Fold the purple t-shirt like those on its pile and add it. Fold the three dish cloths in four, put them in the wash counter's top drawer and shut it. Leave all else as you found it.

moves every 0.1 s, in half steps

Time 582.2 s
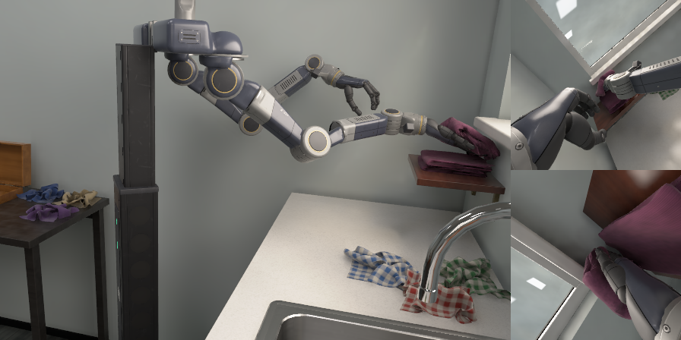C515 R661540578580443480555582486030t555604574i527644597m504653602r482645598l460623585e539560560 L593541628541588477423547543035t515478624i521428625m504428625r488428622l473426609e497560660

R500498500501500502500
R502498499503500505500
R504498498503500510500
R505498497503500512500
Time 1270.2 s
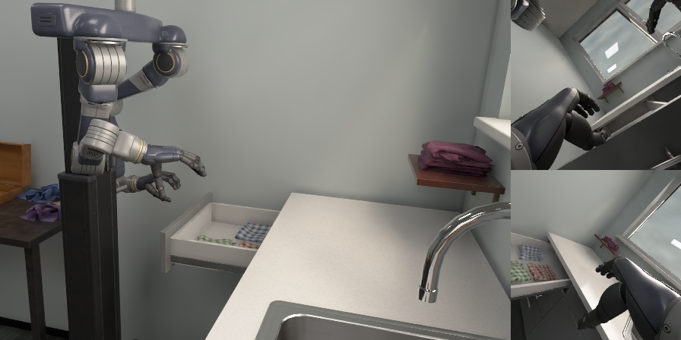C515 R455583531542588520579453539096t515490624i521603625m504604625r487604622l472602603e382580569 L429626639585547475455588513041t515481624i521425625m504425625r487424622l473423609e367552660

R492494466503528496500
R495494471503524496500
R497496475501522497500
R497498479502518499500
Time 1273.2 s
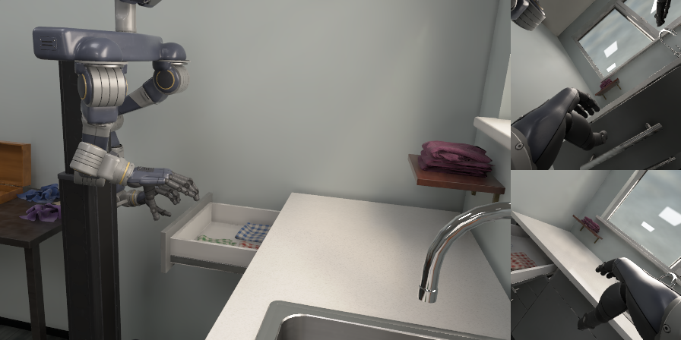C515 R453596521549587510585450516096t515490624i521603625m504604625r487604622l472602603e381591575 L429640639585547475455588513041t515481624i521425625m504425625r487424622l473423609e367566660

L500502500
L500508500
L500516500
L500526500
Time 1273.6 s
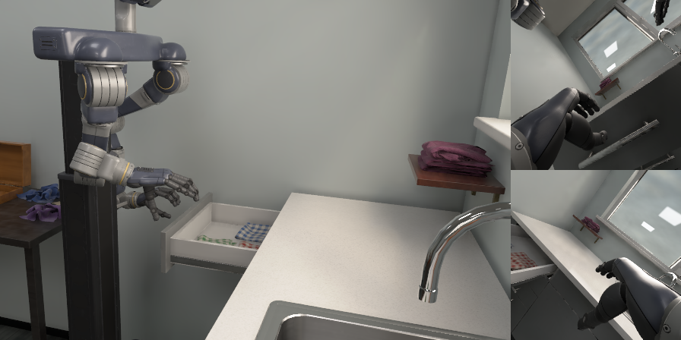C515 R453596521549587510585450516096t515490624i521603625m504604625r487604622l472602603e381591575 L429643639585547475455588513041t515481624i521425625m504425625r487424622l473423609e368568660

L498534501
L500536500
L500534500
L500532500
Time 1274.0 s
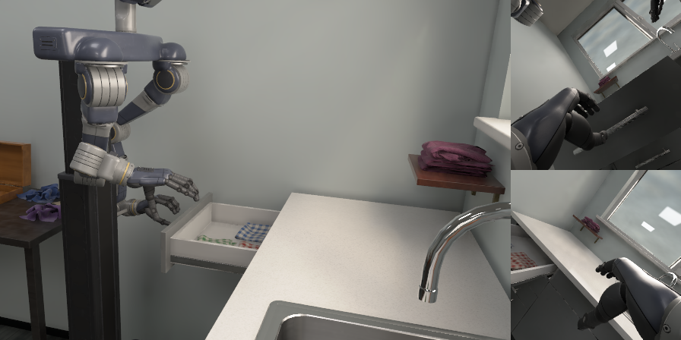C515 R453596521549587510585450516096t515490624i521603625m504604625r487604622l472602603e381591575 L428650639585547475455588513041t515481624i521425625m504425625r487424622l473423609e373575659

L502530499
L504526500499500498500
L510524497
L522520494499498498500
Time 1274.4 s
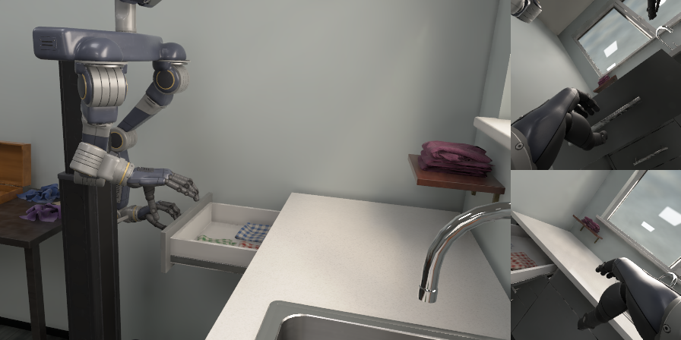C515 R453596521549587510585450516096t515490624i521603625m504604625r487604622l472602603e381591575 L430656639585546475456589512041t515481624i521425625m504425625r487424622l473423609e380582657

L528516493500498496500
L523512493
L515506495499500498500
L506502499
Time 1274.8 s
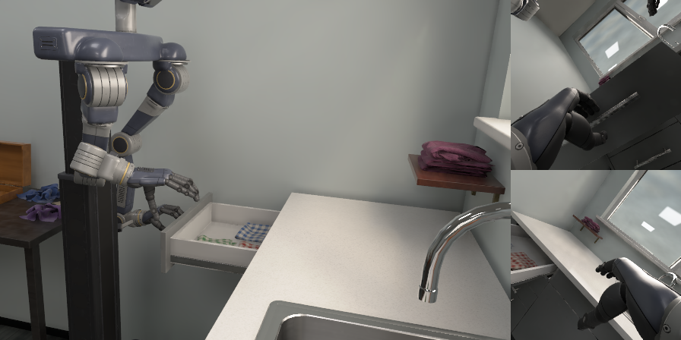C515 R453596521549587510585450516096t515490624i521603625m504604625r487604622l472602603e381591575 L435658637587544476458590512041t515481624i521425625m504425625r487424622l473423609e385586656

hold
L500500500
hold
Lt500494500i500504500m500505500r500505500l500506500
hold
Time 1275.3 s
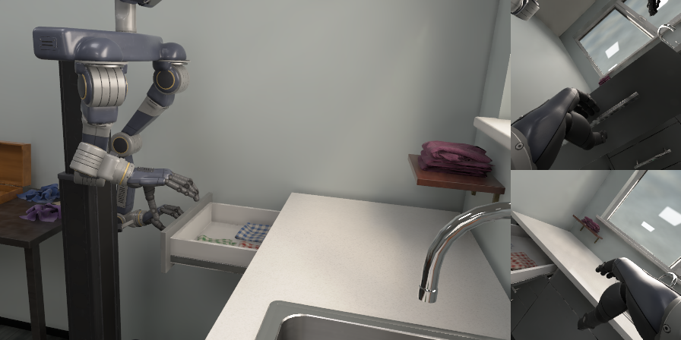C515 R453596521549587510585450516096t515490624i521603625m504604625r487604622l472602603e381591575 L435658637587544476458590512036t515478625i521427625m504427625r487427622l473426609e385586656

Lt500494500i500504500m500505500r500505500l500505500
Lt500495500i500504500m500505500r500505500l500505500
Lt500496500i500504500m500505500r500505500l500505500
Lt499496500i500504500m500505500r500505500l500505500
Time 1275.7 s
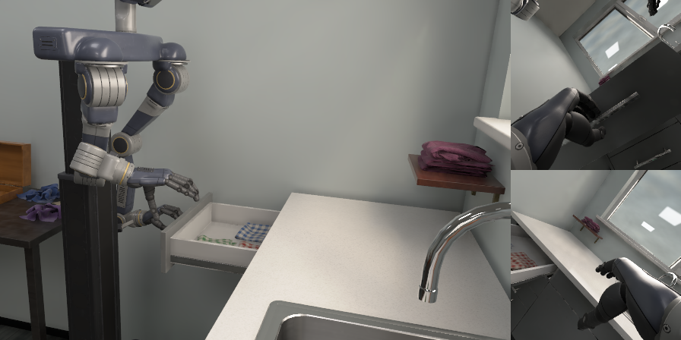C515 R453596521549587510585450516096t515490624i521603625m504604625r487604622l472602603e381591575 L435658637587544476458590512025t516472625i521432625m504433625r487433622l473432609e385586656

Lt499496500i500504500m500505500r500505500l500505500
Lt500496500i500504500m500505500r500505500l500505500
Lt500496500i500504500m500505500r500505500l500505500
Lt500495500i500504500m500506500r500505500l500505500
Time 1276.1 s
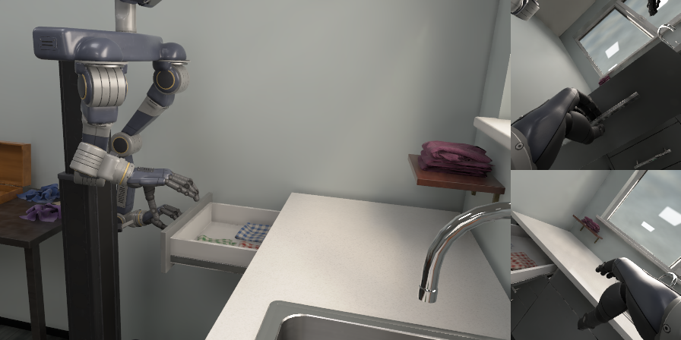C515 R453596521549587510585450516096t515490624i521603625m504604625r487604622l472602603e381591575 L435658637587544476458590512014t515467625i521437625m504440626r487440622l472439609e385586656

Lt500495500i500504500m500506500r500505500l500505500
Lt500495500i500504500m500506500r500505500l500505500
Lt500500499i500505500m500501499r500501500l500505500
Lt500500499i500505500m500500499l500505500
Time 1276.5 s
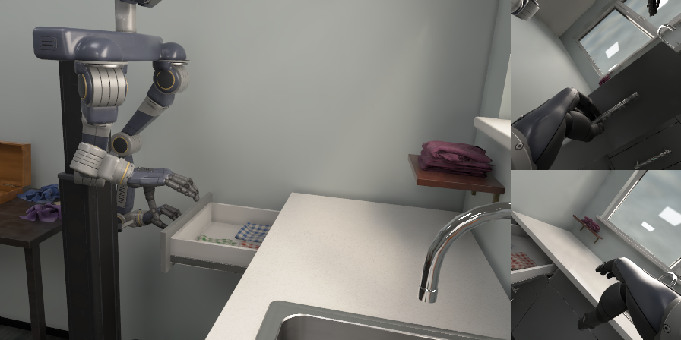C515 R453596521549587510585450516096t515490624i521603625m504604625r487604622l472602603e381591575 L435658637587544476458590512008t515465625i521442626m504443626r487442622l472445609e385586656

Li500505500l500503500
Lt501492498i500502499m500504499r500502499
Lt501484495i500505497m500506498r500503499
Lt502477492i499509495m501508497r501504498
Lt502479492i499510496l501501500
hold
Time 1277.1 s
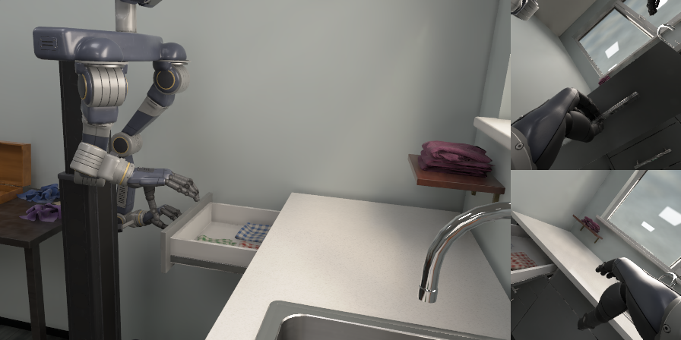C515 R453596521549587510585450516096t515490624i521603625m504604625r487604622l472602603e381591575 L435658637587544476458590512004t515463624i521444625m505444626r488443621l473447609e385586656

Lr500503499l501502499
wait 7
Lt502479492l500501500
hold
L502498499
L508498498
L512500497
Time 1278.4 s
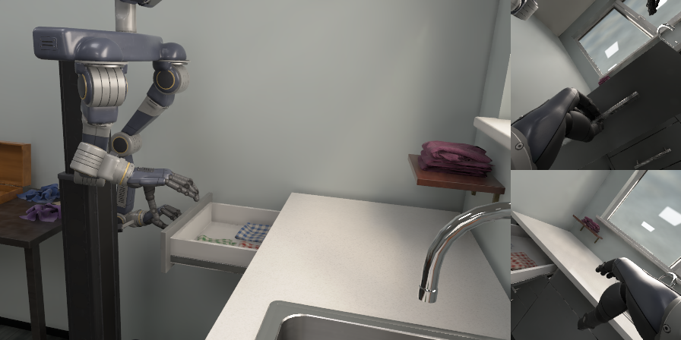C515 R453596521549587510585450516096t515490624i521603625m504604625r487604622l472602603e381591575 L435658637587544476458590512003t515463624i521445625m505445625r487443621l472447609e384586656

L520500495
L528498493
L531498491497500499500
L536498491
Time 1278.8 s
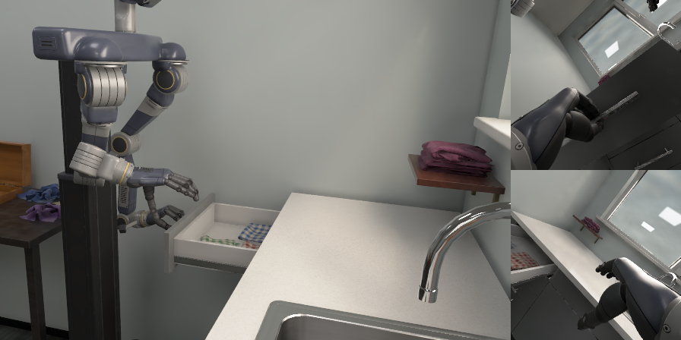C515 R453596521549587510585450516096t515490624i521603625m504604625r487604622l472602603e381591575 L439658636587544476458590512001t515462624i521446624m505447625r487444621l472447609e384586655

L539498490499500498500
L543498488498500496500
L546498489
L546498489
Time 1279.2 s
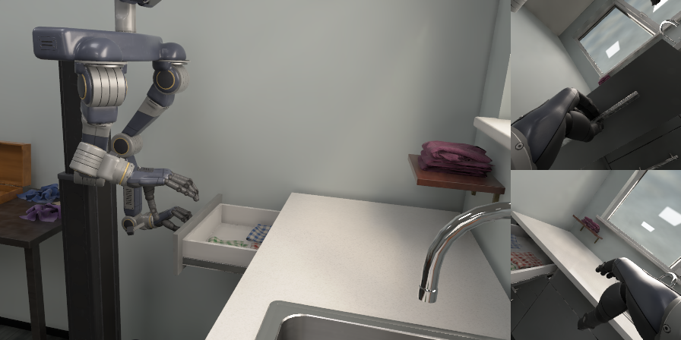C515 R453596521549587510585450516096t515490624i521603625m504604625r487604622l472602603e381591575 L447658634587543477459590512001t515462624i521446624m505447625r487444621l472447609e386587655

L546498489
L546498489
L548498488496500497500
L548498488
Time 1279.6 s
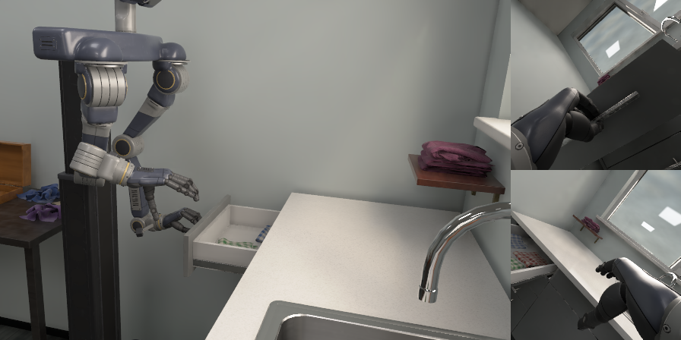C515 R453596521549587510585450516096t515490624i521603625m504604625r487604622l472602603e381591575 L456658632588542477460591511001t515462624i521446624m505447625r487444621l472447609e388588654

L548498488
L545498487
L545498487498502496500
L545498487
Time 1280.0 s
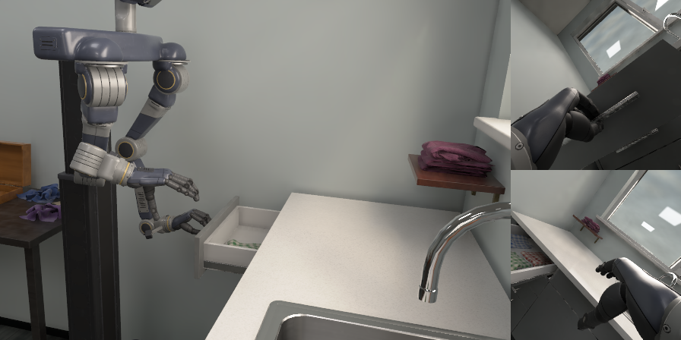C515 R453596521549587510585450516096t515490624i521603625m504604625r487604622l472602603e381591575 L464658630588541477461591511001t515462624i521446624m505447625r487444621l472447609e391590653

L546498489
L545498487497500499500
L547498486
L547498486
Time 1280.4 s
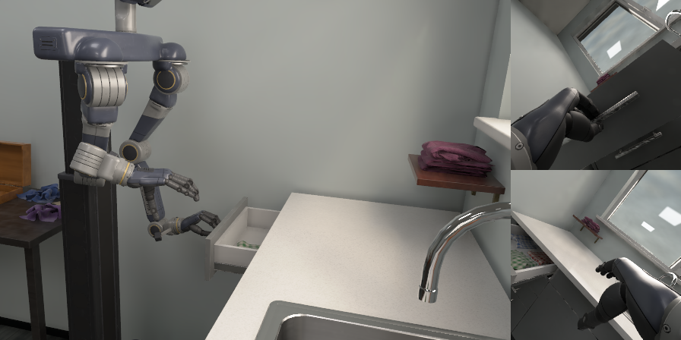C515 R453596521549587510585450516096t515490624i521603625m504604625r487604622l472602603e381591575 L473658628589540477462592511000t515462624i521446624m505447625r487444621l472446609e394592652

L545498487496502497500
L545498487
L545498487
L547498486497500499500
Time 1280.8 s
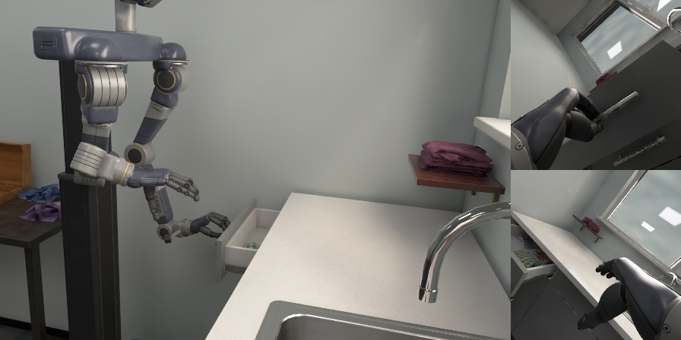C515 R453596521549587510585450516096t515490624i521603625m504604625r487604622l472602603e381591575 L482658626589539476463592510000t515462624i521446624m505447625r487444621l472446609e399595652

L545498487
L545498487499500498500
L545498487
L547498486
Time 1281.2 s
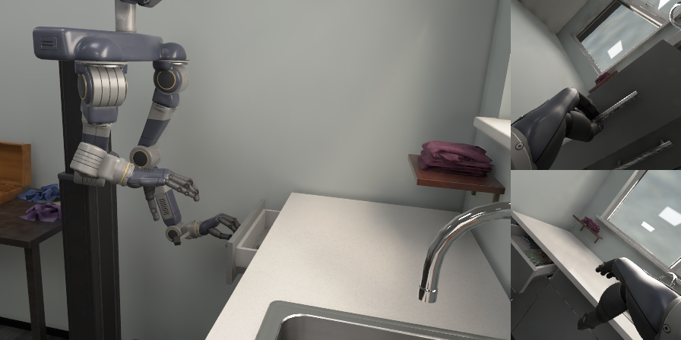C515 R453596521549587510585450516096t515490624i521603625m504604625r487604622l472602603e381591575 L491658624590538477463593510000t515462624i521447624m505447625r487444621l472446609e404597650

L545498487496502497500
L545498487
L545498487497500499500
L545498487
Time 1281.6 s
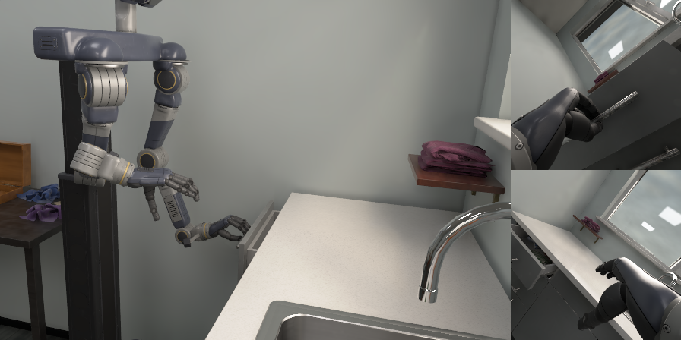C515 R453596521549587510585450516096t515490624i521603625m504604625r487604622l472602603e381591575 L499658621590537477465593509000t515462624i521447624m505447624r487444621l472446609e411599649

L545498487497500499500
L544498485
L544498485
L540498487499502498500
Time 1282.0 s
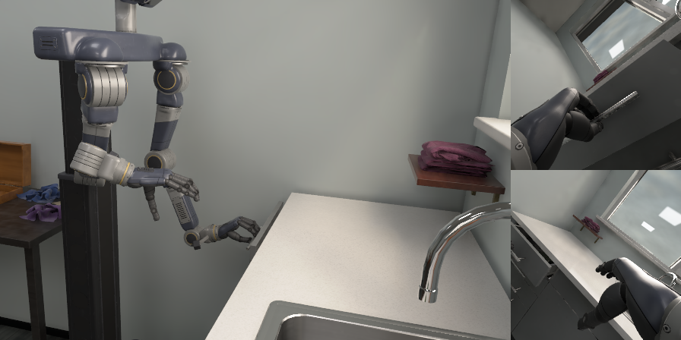C515 R453596521549587510585450516096t515490624i521603625m504604625r487604622l472602603e381591575 L508658619591536478465593509000t515462624i520447624m505447624r487444621l472446610e418600648

L537498489
L532498489497502499500
L529498490
L524498490497500499500
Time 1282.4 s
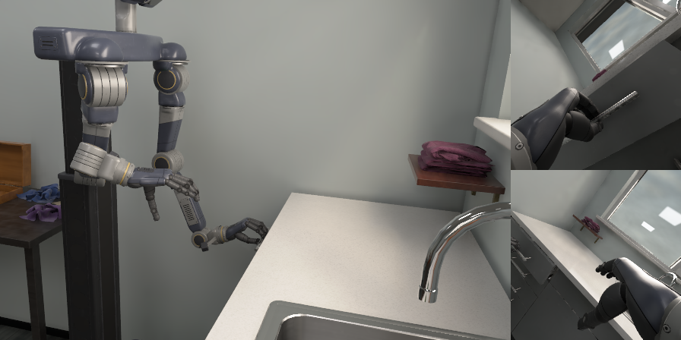C515 R453596521549587510585450516096t515490624i521603625m504604625r487604622l472602603e381591575 L515658618591535478466594509000t515462624i520447624m505447624r487444621l472446610e425601647

L521498492
L517498494
L513498494
hold
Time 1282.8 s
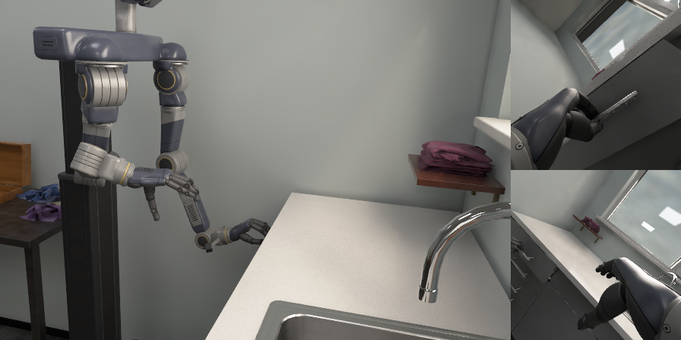C515 R454596521549587510585450516096t515490624i521603625m504604625r487604622l472602603e381591575 L518658617591535478466594509000t514461624i520447624m505447624r487444621l472445610e429601647

hold
L503498496
L503498496497502499500
L505498496t503481492
L506498495
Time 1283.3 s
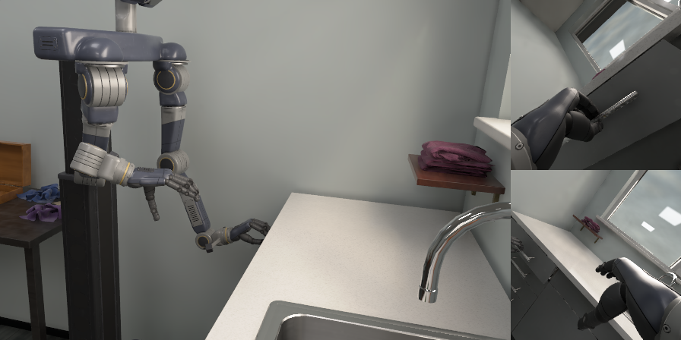C515 R453596521549587510585450516096t515490624i521603625m504604625r487604622l472602603e381591575 L518658617591534478467594508000t515461624i520447624m505448624r487444621l472445610e429601646

L509498496
L511498495
L513498494
L514498493
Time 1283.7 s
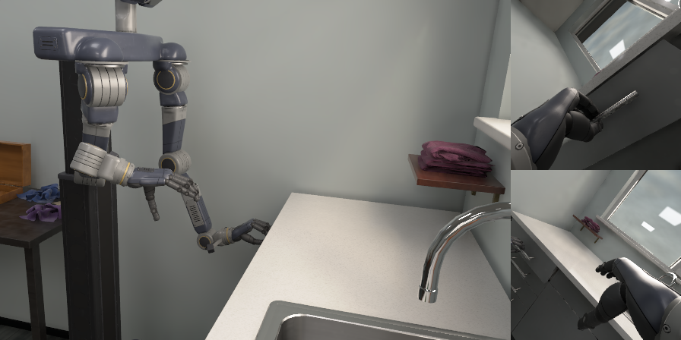C515 R453596521549587510585450516096t515490624i521603625m504604625r487604622l472602603e381591575 L519658616591534478467594509000t515461623i520447624m505448624r487444621l472445610e431601646

L514498493
L514498493
L514498493
L514498493
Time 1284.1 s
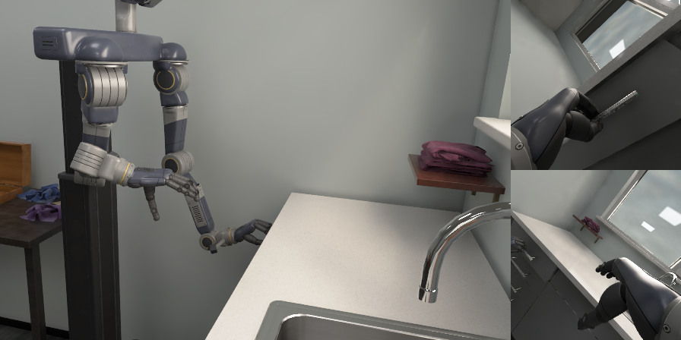C515 R454596521549587510585450516096t515490624i521603625m504604625r487604622l472602603e381591575 L522658616591534478467594509000t515461623i520447624m505448624r487444621l472445610e434600645

L514498493497504499500
L514496493
L513496494
L512498492
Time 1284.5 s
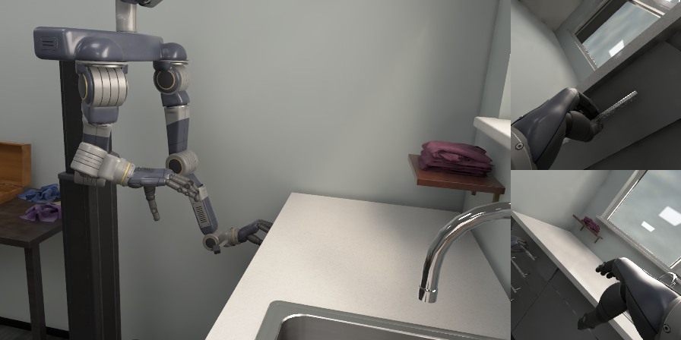C515 R454596521549587510585450516096t515490624i521603625m504604625r487604622l472602603e381591575 L525658615591534477467594509000t515461624i521446624m505447625r487444621l472445610e438600644

L508498494
L492498502500500500500
L485496501498500501500
hold
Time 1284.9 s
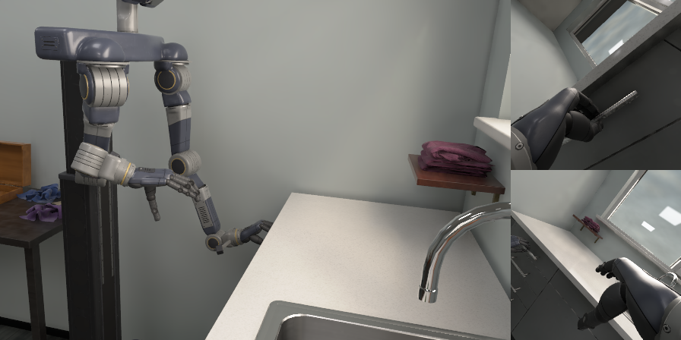C515 R454596521549587510585450516096t515490624i521603625m504604625r487604622l472602603e381590575 L527658615591534478467594509000t515461624i521446624m505447625r487443622l472445610e439600644

L489498501
hold
hold
hold
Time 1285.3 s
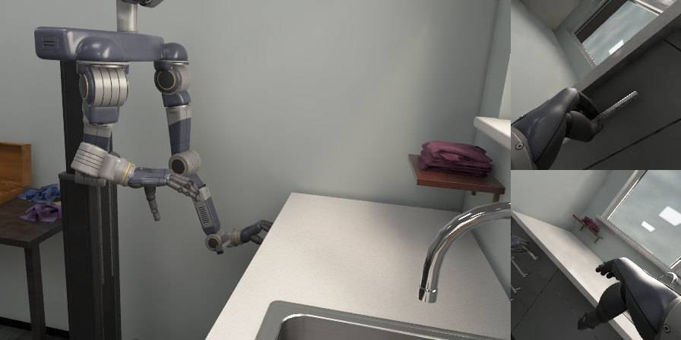C515 R454596521549587510585450516096t515490624i521603625m504604625r487604622l472602603e381590575 L527658615591534477467594509000t515461624i521446624m505447625r487443622l472445610e440600644

L488498499497502499500
L490498498
L490498498498502501500
L493498499
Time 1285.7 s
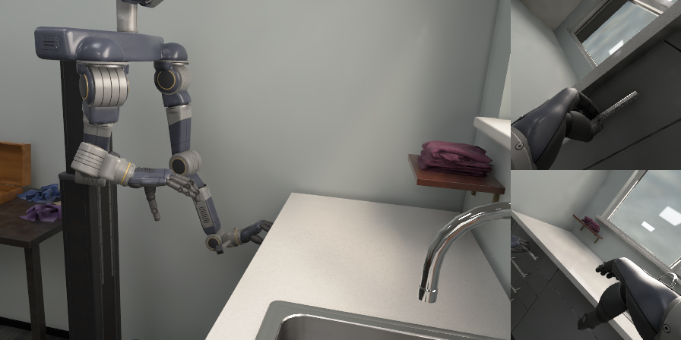C515 R454596521549587510585450516096t515490624i521603625m504604625r487604622l472602603e381590575 L527658615591534477467594509000t515461624i521446624m505447625r487443622l472445610e440600644

hold
L495498498
hold
L495498498
Lt502482493l501503499
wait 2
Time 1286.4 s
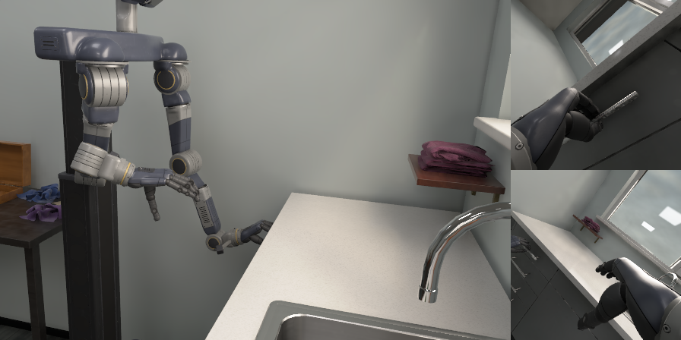C515 R454596521549587510585450516096t515490624i521603625m504604625r487604622l472602603e381590575 L527658615591534477467594509000t514461624i521446624m505447625r487444621l472445610e441600644

L497498499500500500500
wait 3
Lt501488496i500505498m500503498l501502500
Lt500497499i500501499m500501499r500501500l500501500
Lt500501500i500499500m500499500r500499500l500499500
Lt500502500i500497500m500497500r500497500l500498500
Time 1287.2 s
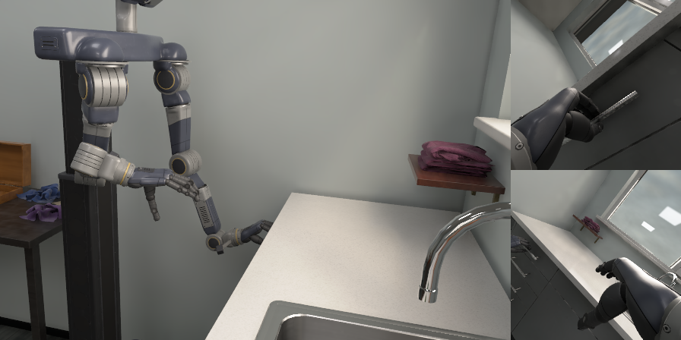C515 R454596521549587510585450516096t515490624i521603625m504604625r487604622l472602603e381591575 L527658615591534477467594509002t514463624i521445624m505446625r487443622l472445610e441600644

Lt500503500i500496500m500496500r500496500l500498500
Lt500505500i500494500m500493500r500494500l500494500
Lt501513500i500486501m500485500r500490500l501486499
Lt501515500i500485501m500485500r500486500l500482500
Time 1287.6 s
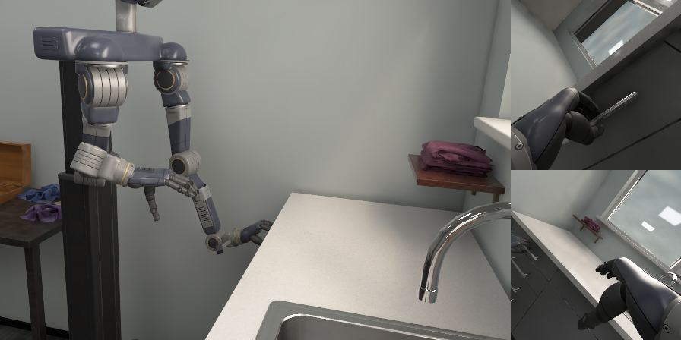C515 R454596521549587510585450516096t515490624i521603625m504604625r487604622l472602603e381591575 L527658614591534477467594509018t514469624i521437625m505437625r487436621l472437610e440600644

Li500488500m500488500l500489500
Lt500506500i500494500r500493500l500492500
Lm499497500
hold
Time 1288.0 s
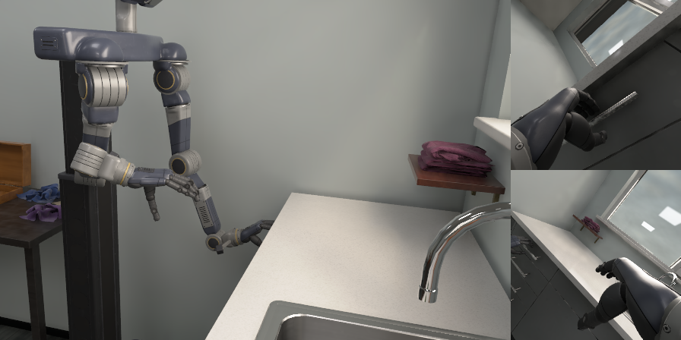C515 R454596521549587510585450516096t515490624i521603625m504604625r487604622l472602603e381591575 L527658614591534477467594509041t515481624i521425625m504425625r487425622l472423610e441600644

hold
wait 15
L497498504497502499500
hold
hold
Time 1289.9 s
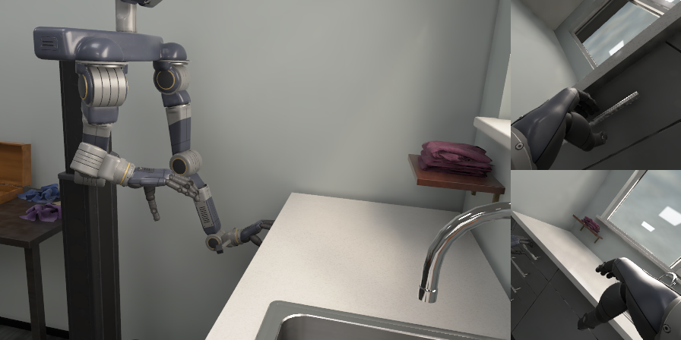C515 R454596521549587510585450516096t515490624i521603625m504604625r487604622l472602603e381591575 L527658615591534476467594508042t515481624i521425625m504425625r487424622l472422610e441599644

hold
L491498500
L482496500
L470498503
